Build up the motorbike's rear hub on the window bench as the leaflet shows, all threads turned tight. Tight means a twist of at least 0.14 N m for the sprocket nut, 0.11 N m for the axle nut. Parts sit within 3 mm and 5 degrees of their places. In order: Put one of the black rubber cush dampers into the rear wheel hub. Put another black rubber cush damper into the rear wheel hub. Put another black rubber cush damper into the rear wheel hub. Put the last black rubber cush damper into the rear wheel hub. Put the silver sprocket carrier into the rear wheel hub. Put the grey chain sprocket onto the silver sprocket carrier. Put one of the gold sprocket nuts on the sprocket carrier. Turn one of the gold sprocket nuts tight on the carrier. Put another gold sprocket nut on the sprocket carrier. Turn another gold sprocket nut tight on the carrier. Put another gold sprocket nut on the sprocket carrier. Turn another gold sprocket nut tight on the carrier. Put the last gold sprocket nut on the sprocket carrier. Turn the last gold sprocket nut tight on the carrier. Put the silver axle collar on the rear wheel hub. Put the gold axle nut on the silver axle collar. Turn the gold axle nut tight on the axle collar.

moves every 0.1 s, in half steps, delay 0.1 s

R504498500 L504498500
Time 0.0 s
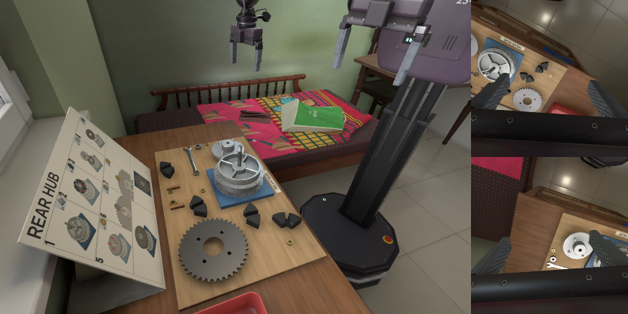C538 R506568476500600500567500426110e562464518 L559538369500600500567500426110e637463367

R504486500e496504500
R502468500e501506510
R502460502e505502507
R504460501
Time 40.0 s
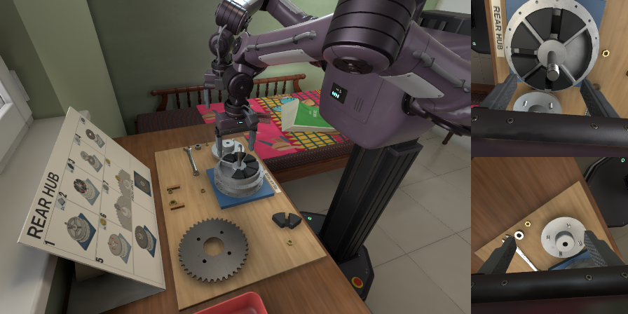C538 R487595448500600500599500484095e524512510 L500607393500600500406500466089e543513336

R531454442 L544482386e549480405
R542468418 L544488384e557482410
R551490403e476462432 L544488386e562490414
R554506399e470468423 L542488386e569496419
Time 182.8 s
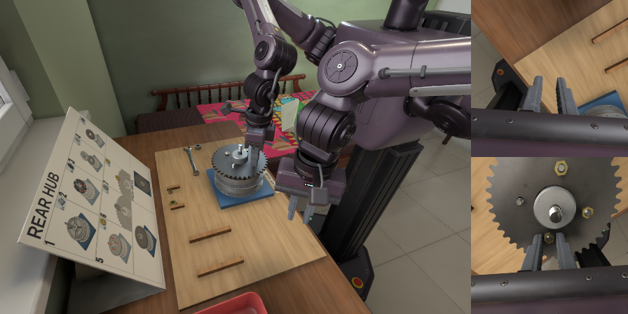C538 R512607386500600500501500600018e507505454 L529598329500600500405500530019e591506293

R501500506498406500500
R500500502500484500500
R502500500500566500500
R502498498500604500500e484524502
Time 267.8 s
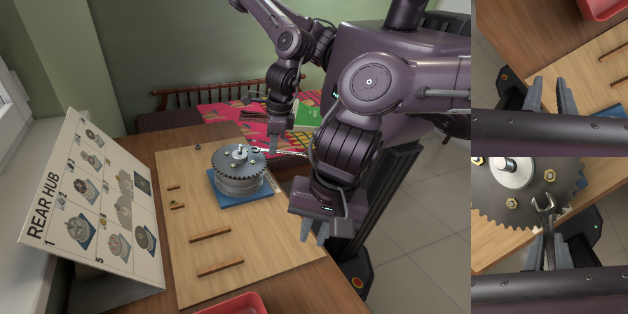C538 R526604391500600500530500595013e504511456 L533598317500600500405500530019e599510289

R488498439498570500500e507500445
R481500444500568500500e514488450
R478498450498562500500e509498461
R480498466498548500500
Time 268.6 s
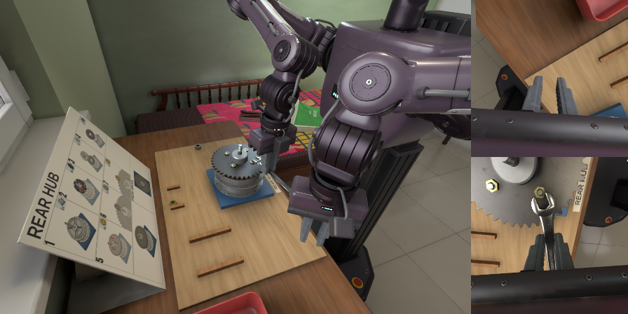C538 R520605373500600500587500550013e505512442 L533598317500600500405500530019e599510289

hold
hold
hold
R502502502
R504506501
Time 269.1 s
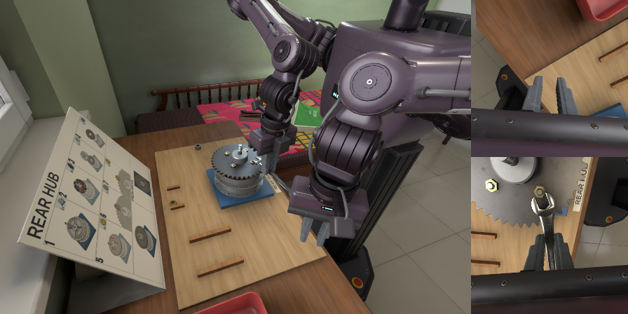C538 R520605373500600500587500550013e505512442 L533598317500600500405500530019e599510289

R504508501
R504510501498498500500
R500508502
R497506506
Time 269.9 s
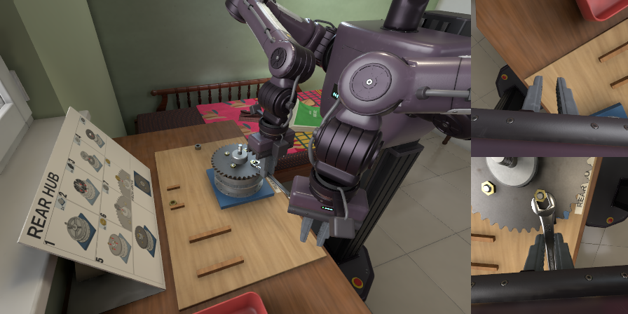C538 R519608374500600499586500551013e504514444 L533598317500600500405500530019e599510289

R492498499500518500500
R492498497500522500500
R492498497500524502500
R490498497500526502500
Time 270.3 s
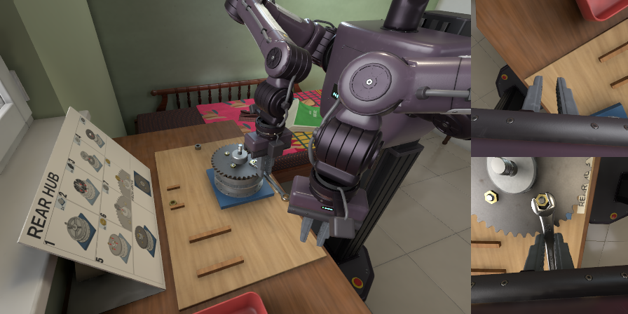C538 R517608373500600500592500540013e504515443 L533598317500600500405500530019e599510289

R490498497500526500500
R490498499500524500500
R494498501
hold
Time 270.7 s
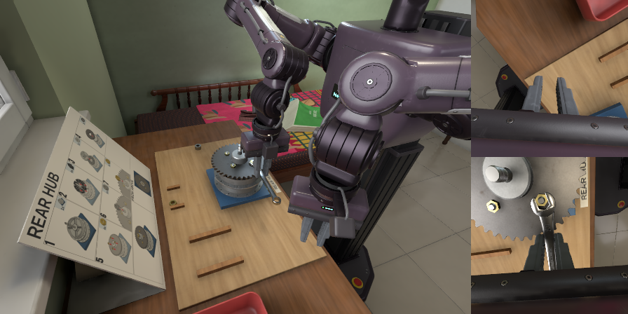C538 R515608373500600500597500524013e503516443 L533598317500600500405500530019e599510289

hold
R504498503498494500500e504492500
R508498503498486502500
R512498499500488500500
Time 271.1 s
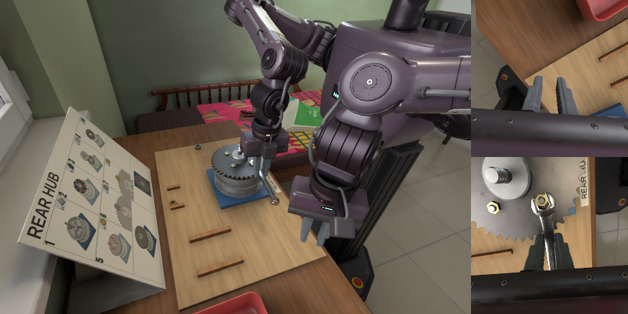C538 R515608373500600499596500527013e504515443 L533598317500600500405500530019e599510289

R511496493
R509486491500500500500
R503478492500504500500e513480490
R478480483500514500500e518476486
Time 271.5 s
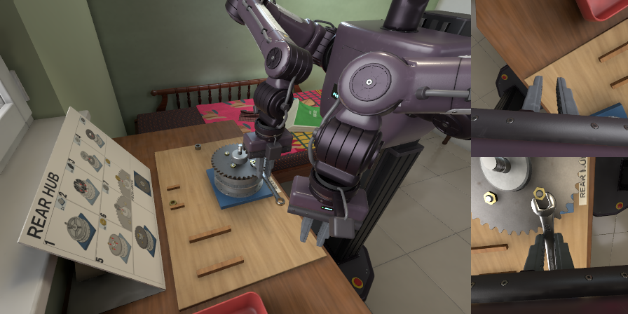C538 R517606371500600500595500530013e505513441 L533598317500600500405500530019e599510289

R454490473500526500500e511492478
R439496477498532500500
R432500484498532500500
R439500497500528500500
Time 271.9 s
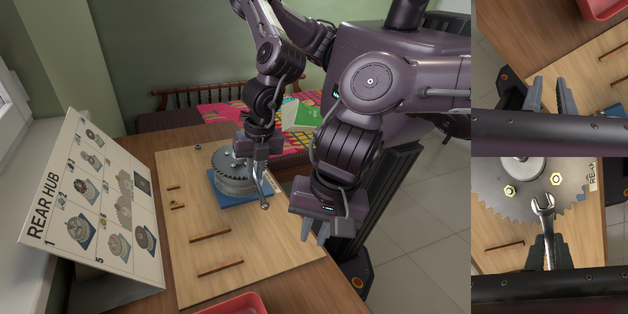C538 R506604365500600500599500511013e506513437 L533598317500600500405500530019e599510289

R454498506500522502500
R477498507498512502500
hold
hold
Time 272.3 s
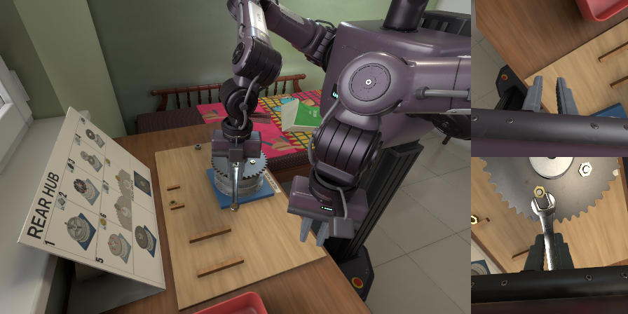C538 R497604366500600499600500497013e506514438 L533598317500600500405500530019e599510289

R502498502500500500500
L500498502
R502502500
R504506500500498500500
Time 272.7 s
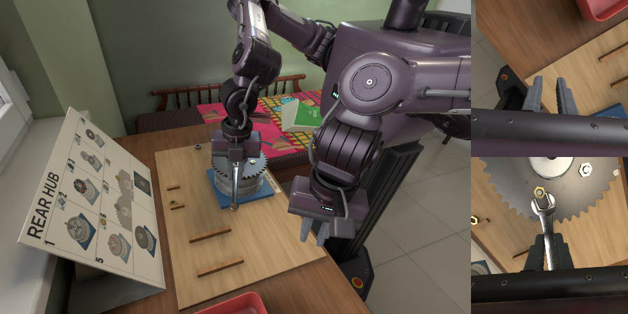C538 R497605365500600500600500497013e506514437 L533598317500600500405500530019e599510289

R504508500
R504508498502498500500
R502508500
R501508506
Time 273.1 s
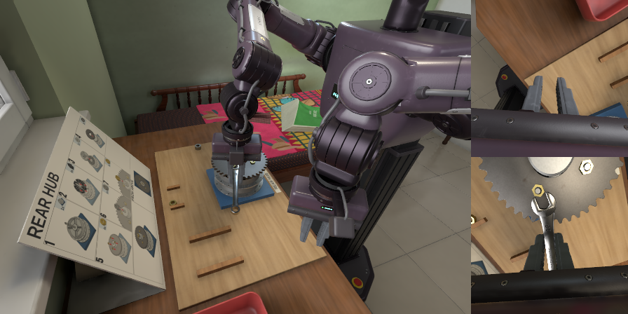C538 R498607364500600501600500498013e506515435 L533598317500600500405500530019e599510289

R499506510
R498502514
R498498514
R497496510498504500500
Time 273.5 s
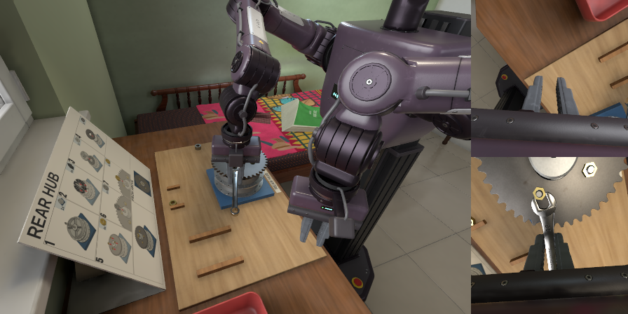C538 R497608366500600501600500499013e505516437 L533598317500600500405500530019e599510289

R495498507500514500500
R492500503500522500500
R490500503500524500500e500504496
R490498503498524500500e500504498
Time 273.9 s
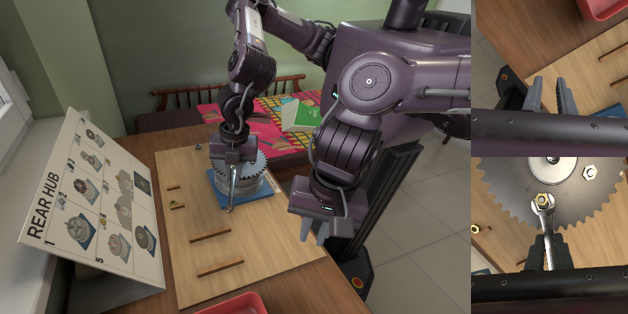C538 R496608367500600501599500488013e504516438 L533598317500600500405500530019e599510289

R490498503498524500500e498508498
R488498503500526500500e498508496
R491498505500520500500
hold
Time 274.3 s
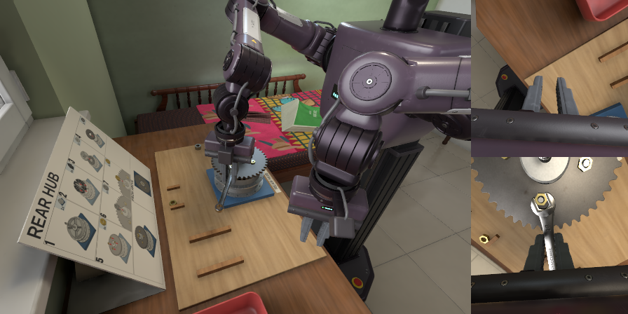C538 R493608367500600501596500471013e504517438 L533598317500600500405500530019e599510289

hold
hold
hold
R504498501498492500500
R508498499498484500500
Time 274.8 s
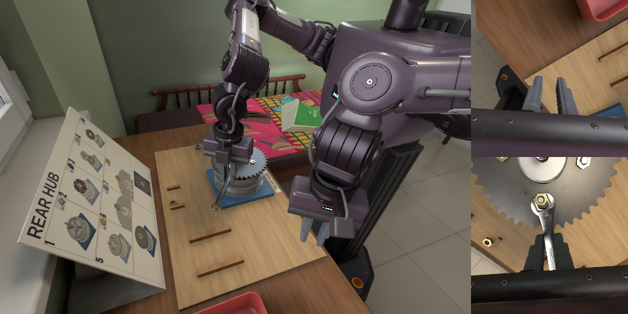C538 R493608367500600501595500470013e504517439 L533598317500600500405500530019e599510289

R509498495500488500500
R507496491
R503484494
R500470502e512476499
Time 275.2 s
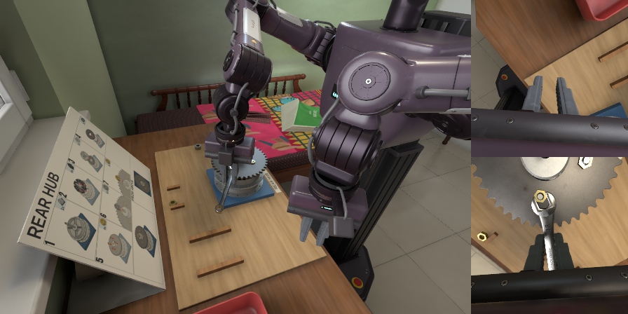C538 R494607366500600501597500477013e505517437 L533598317500600500405500530019e599510289

R489460526500494500500e514460516
R474458550500488500500e507462539
R455474576498484500500e495478561
R441496598500480500500e489490574
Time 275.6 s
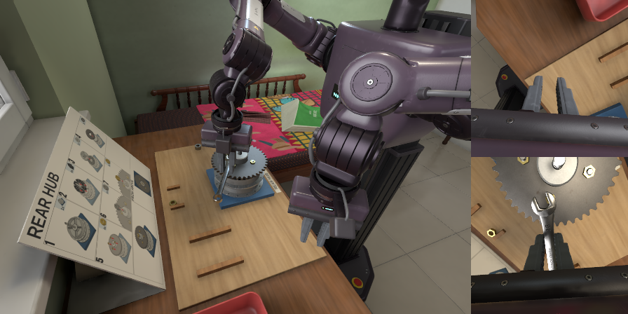C538 R490599372500600500599500483013e506509446 L533598317500600500405500530019e599510289

R438510604500476500500e489498574
R440514602500476500500e489508572
R442516604500478500500e492512567
R440516604500478500500e500508563
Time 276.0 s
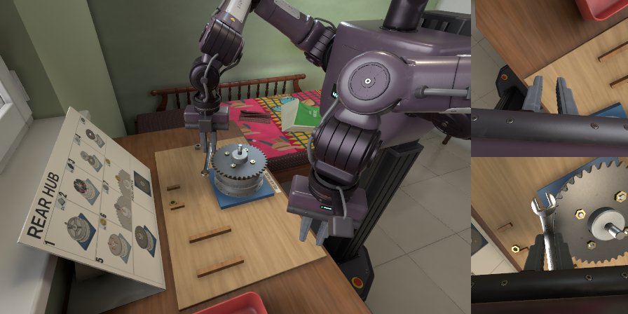C538 R476602395501600500600499501013e504510464 L533598317500600500405500530019e600510289

R440516602500476502500
R440520600500476502500e496520553
R448538589500478500500e487540546
R458558572500480500500e484548532
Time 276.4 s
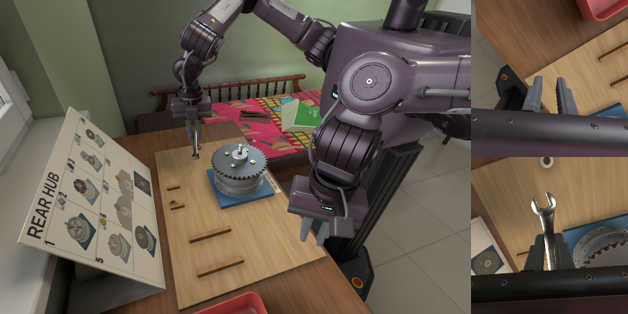C538 R462607417500600500598500519013e504514477 L533598317500600500405500530019e600510289

R475574543502482502500e480558517
R492580519502486502500e478562505
R501570506e482556500
R502550500498498500500
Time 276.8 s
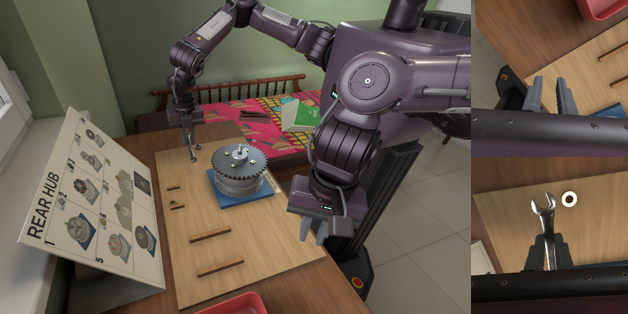C538 R458624425500600501595499530013e500526480 L533598317500600500405500530019e600510289

R502538500
R502532502
R504524501
R502516500
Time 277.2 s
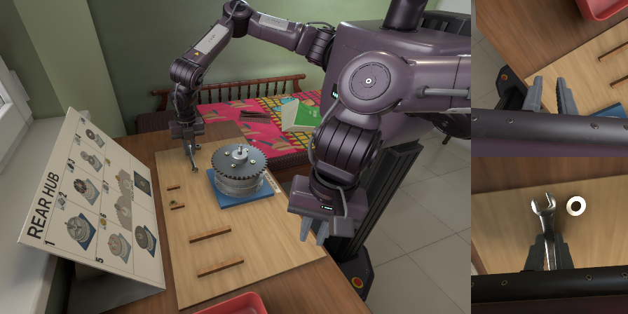C538 R458632425501600500595499531013e498531479 L533598317500600500405500530019e600510289

Re495516495
R502500502
hold
hold
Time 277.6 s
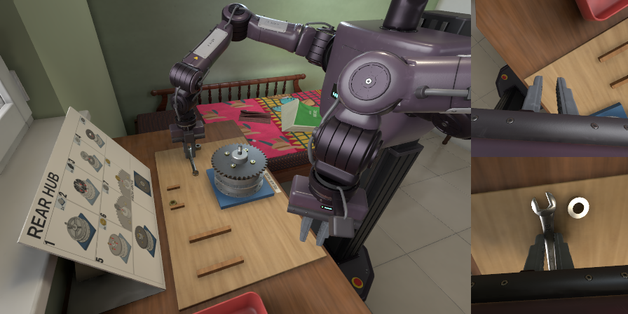C538 R458634425500600500595500531013e498533480 L533598317500600500405500530019e600510289

R502498500500500500512
hold
hold
hold
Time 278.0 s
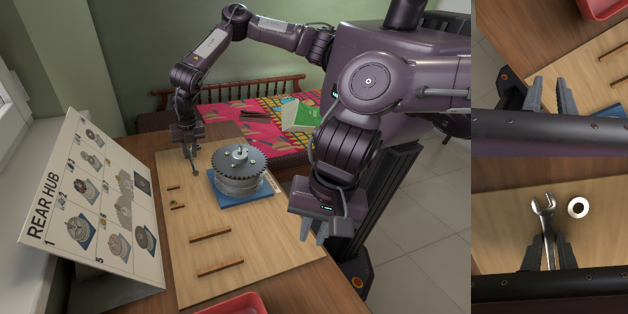C538 R458634425500600500595500531025e498533479 L533598317500600500405500530019e600510289

R502496502
R503482506500496500500
R505466509500486500515
R508462517500460500500
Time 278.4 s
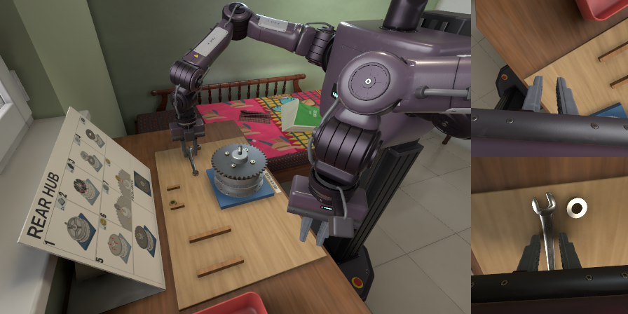C538 R458630426500600500594500535039e499530481 L533598317500600500405500530019e599510289

R513466525500434500500
R516472532500422500500
R517476536500418500500e516486530
R517480538500420500500
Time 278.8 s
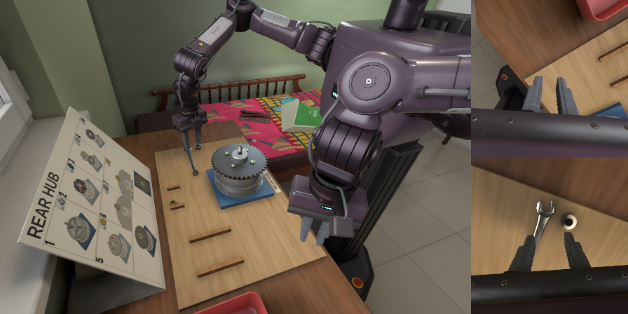C538 R461624432500600500560500580040e502526487 L533598317500600500405500530019e600510289

R517484536500428500500
R513488527500444500500
R508492517500462500500
R505496509500482500500
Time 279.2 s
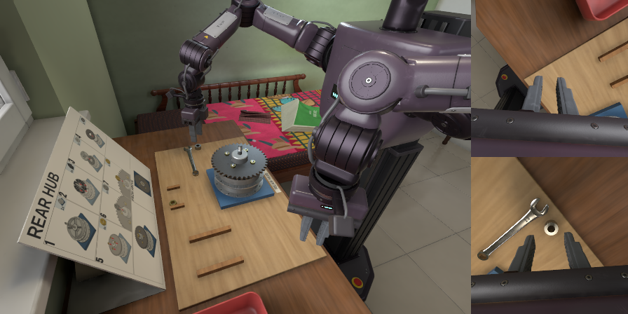C538 R463621439500600500521500598040e506524493 L533598317500600500405500530019e600511289

hold
R502498500500500500500
hold
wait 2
R500520500
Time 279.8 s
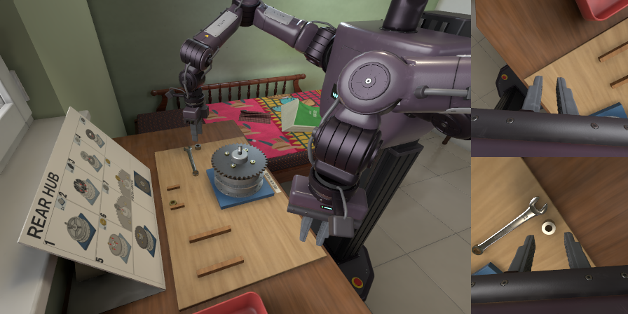C538 R463621439500600500519500598040e506523493 L533598317500600500405500530019e600511289

R500540500e485532492
R500546500e485536494
R500542502e489530495
R502530500500498502500e491528495
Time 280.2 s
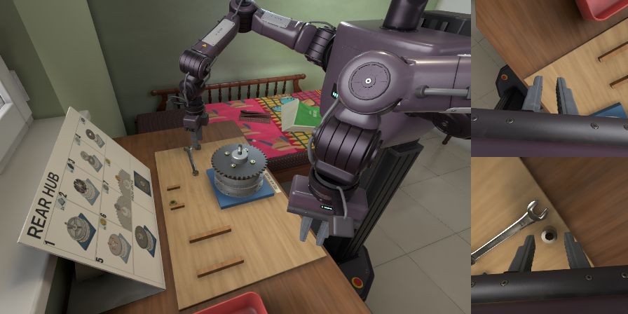C538 R463631439500600500519500598040e504530493 L533598317500600500405500530019e599510289

R504518500500498502469e494522497
R502508502500500500500e496512497
hold
hold
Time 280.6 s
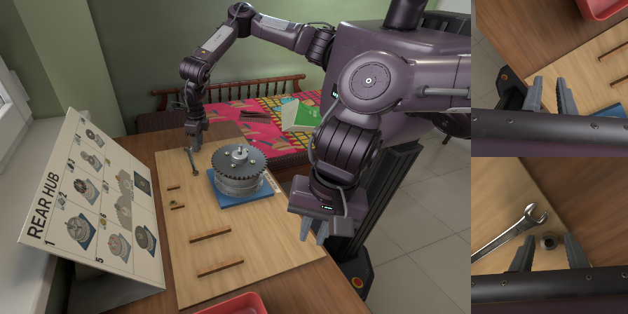C538 R463633439500600500518499598036e503533493 L533598317500600500405500530019e599510289

hold
R502498500
R502496500
R502484500
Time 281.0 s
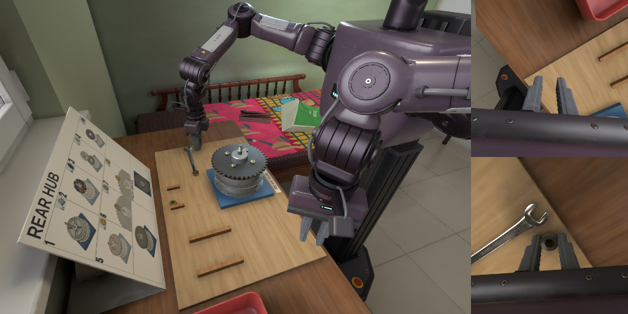C538 R463633439500600500518500598022e503533493 L533598317500600500405500530019e599510289

R504470500
R513452490
R523436475
R537430455
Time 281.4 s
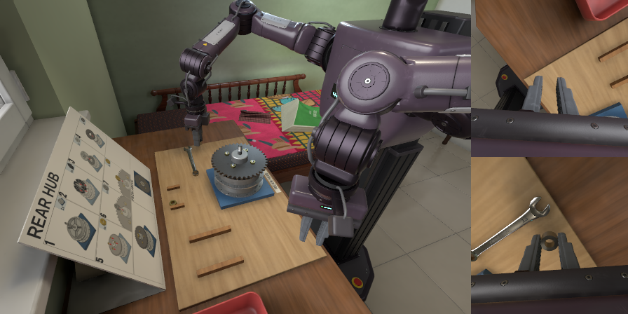C538 R465623436500600500518500598022e504529494 L533598317500600500405500530019e599510289

R551432437e496464470
R559438426e497450456
R565442422e498448448
R567444421e503446443
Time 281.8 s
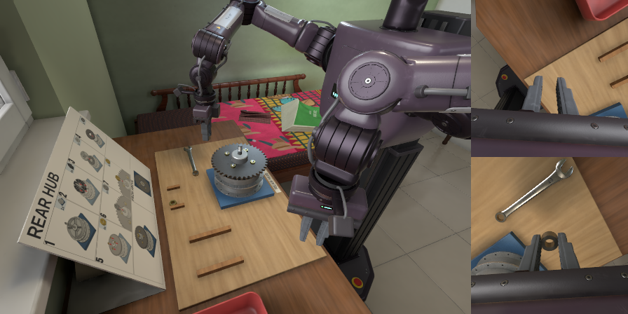C538 R477609420500600501518499598022e504519486 L533598317500600500405500530019e599510289

R567444419e505448439
R565442420e510446436
R563444424e512452436
R563450426e516456436
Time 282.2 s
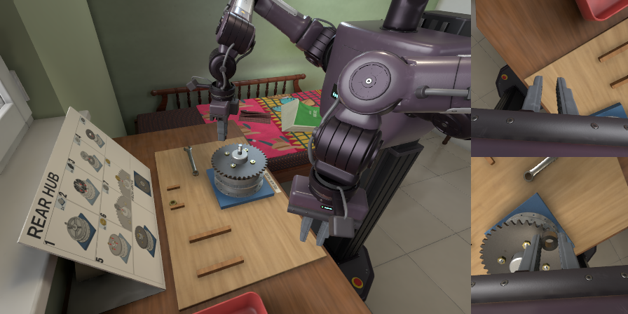C538 R492597402500600501518499598022e507507472 L533598317500600500405500530019e599510289

R558460432e519460439
R541482453e511480454
R523504473
R511510491
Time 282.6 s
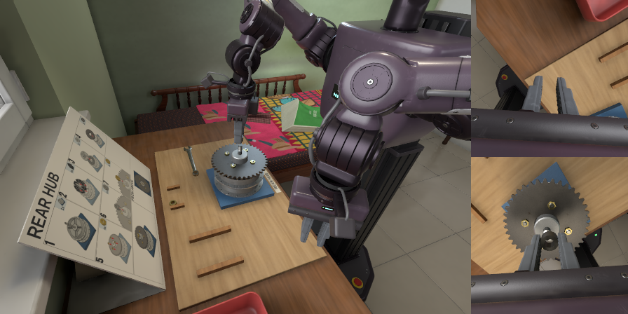C538 R501593391500600501518499598022e509502462 L533598317500600500405500530019e599510289

hold
hold
R502498502
hold
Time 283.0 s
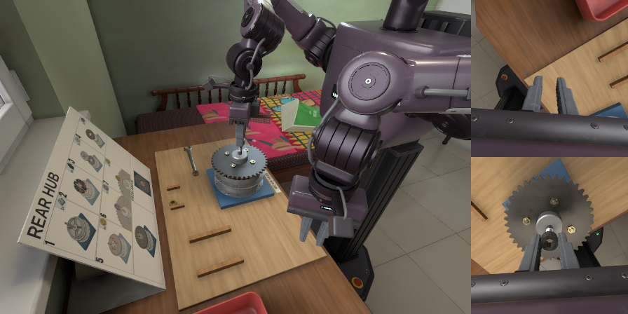C538 R501593390500600500518500598022e509502462 L533598317500600500405500530019e599510289

R500502502
R499506504498500500500
R499510504
R500516504
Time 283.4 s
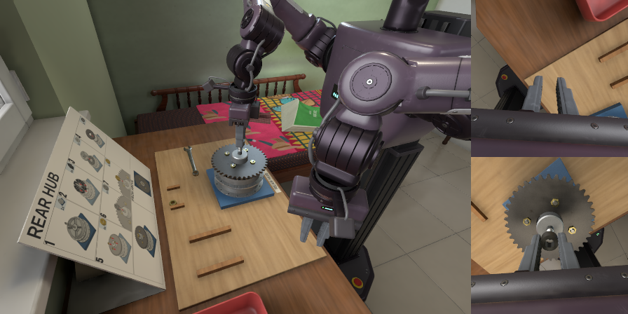C538 R501595390500600500518500598022e508503463 L533598317500600500405500530019e599510289

R502522502
R502526502
R502528504
R500526504
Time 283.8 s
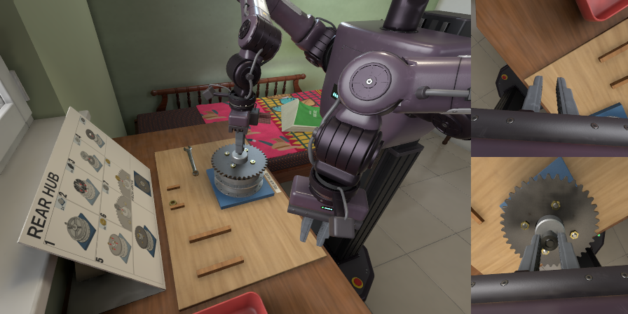C538 R501600390500600500518500598023e506506462 L533598317500600500405500530019e599510289

R500522504
hold
hold
hold
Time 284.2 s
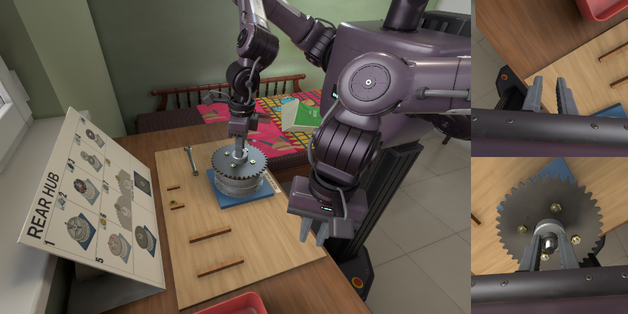C538 R501603391500600500518500598022e506507461 L533598317500600500405500530019e599510289

hold
R502498502
R500498502500500500513 L497488504
L489470509500498500500e491480511
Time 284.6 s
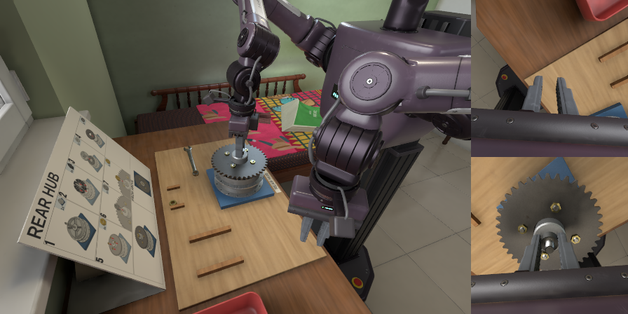C538 R501603390500600500518500598022e506507461 L533597317500600500405500530019e599510289

L469472524502490502500e472476518
L437494544507478505500e442484519
R500500502 L412516557511470507514e420496522
L403528560511466507500e411520517
